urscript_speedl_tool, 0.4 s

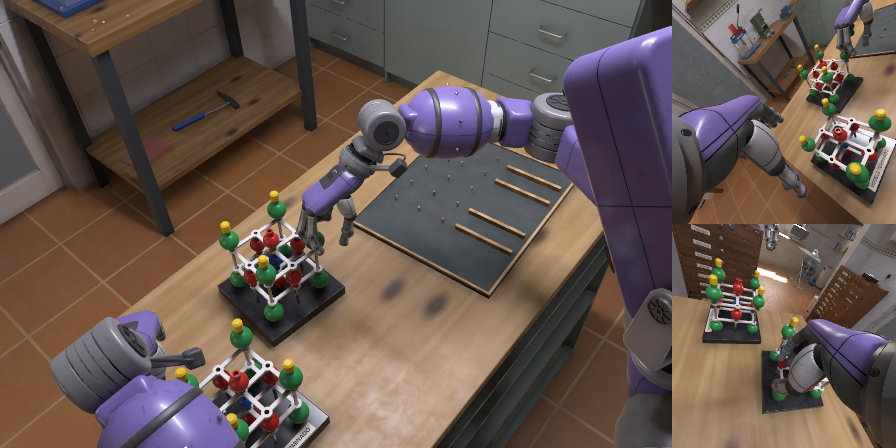R -54 797 707, 2 98 -20, -96 -4 -29, 29, tips 15 25 125, 24 69 126, 6 69 125, -10 39 65. L -269 701 409, 0 100 0, 30 0 -95, 96, tips 15 12 123, 21 -106 124, 4 -106 125, -13 -107 122. Base. Camera 978, -4 73 68, 100 6 0

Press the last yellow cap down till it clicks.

speedl(in_tool([0.014, 0.001, -0.060, 0.00, 0.00, 0.00]), a=5) # right
rq_move(178) # right
set_thumb([0.000, 0.000, 0.000]) # right
set_index([0.000, 0.000, 0.000]) # right
set_middle([0.000, 0.000, 0.000]) # right
set_ring([0.000, 0.000, 0.000]) # right
speedl(in_tool([0.000, 0.000, 0.000, 0.00, 0.00, 0.00]), a=5) # left
rq_move(0) # left
set_thumb([0.000, 0.000, 0.000]) # left
set_index([0.000, 0.000, 0.000]) # left
set_middle([0.000, 0.000, 0.000]) # left
set_ring([0.000, 0.000, 0.000]) # left
set_base([0.000, 0.000, 0.000])
